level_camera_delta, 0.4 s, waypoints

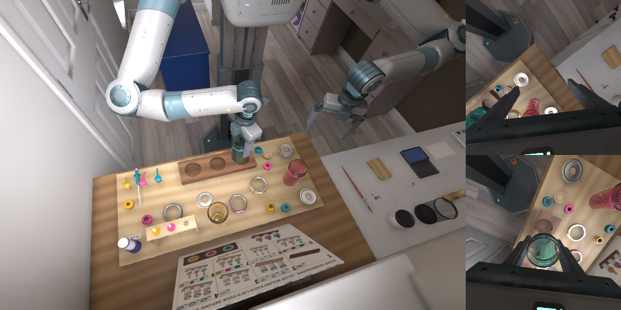R 66 680 423, -1 100 0, 55 0 -84, 66. L 386 636 475, 0 100 0, 97 0 -23, 128. Base. Camera 1656, 5 87 49, 100 -5 0

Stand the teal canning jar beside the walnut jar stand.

R514514511500493499490 L500500500 B500500500
